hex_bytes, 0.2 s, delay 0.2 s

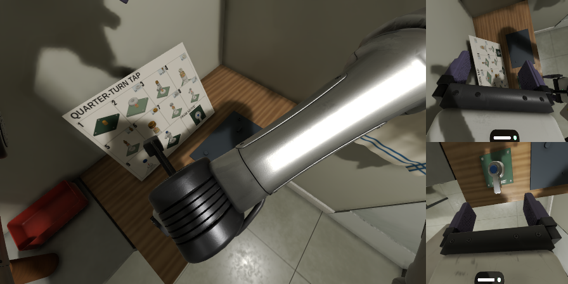R -59 335 52, -25 95 19, 66 3 75, 93. L -132 56 296, 50 69 52, 49 27 -83, 94. Base. Head -4 62. Camera 574, 0 88 48, 100 0 0

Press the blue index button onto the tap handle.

80080080080080080001B800800800800800800000800800800800800
